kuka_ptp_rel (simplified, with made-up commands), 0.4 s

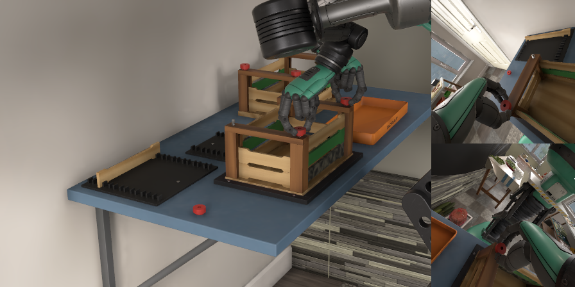R joints 91 33 -113 91 121 -88 -127, 352 -127 159, -2 0 -100, -100 2 2, 21, tips 16 29 124, 24 64 125, 6 65 124, -10 42 56, -22 42 51. L joints 77 35 -103 123 49 -111 147, 355 122 162, 1 0 -100, -54 -84 -1, 21, tips 15 -28 124, 24 -63 124, 6 -65 125, -10 -43 56, -22 -41 51. Torso joints 353. Base. Camera -285 1435 667, 51 -79 -35, -84 -54 -3

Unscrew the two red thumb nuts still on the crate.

R: PTP_REL {A1 -0.50, A2 12.40, A3 0.88, A4 7.01, A5 4.68, A6 17.42, A7 25.38}
R: GRIP(31.2)
R: SET_thumb({thumb_x -0.1, thumb_y -7.6, thumb_z 0.3})
R: SET_index({index_x 0.2, index_y 7.5, index_z 0.3})
R: SET_middle({middle_x 0.0, middle_y 6.4, middle_z 0.0})
R: SET_ring({ring_x 0.2, ring_y 0.4, ring_z 2.0})
L: PTP_REL {A1 8.55, A2 11.26, A3 -11.40, A4 11.14, A5 -16.11, A6 21.72, A7 -29.12}
L: GRIP(31.1)
L: SET_thumb({thumb_x -0.3, thumb_y 6.9, thumb_z 0.4})
L: SET_index({index_x 0.2, index_y -6.4, index_z 0.9})
L: SET_middle({middle_x -0.1, middle_y -6.5, middle_z -0.1})
L: SET_ring({ring_x 0.4, ring_y 0.5, ring_z 1.6})
L: SET_little({little_x -0.5, little_y 1.0, little_z 1.0})
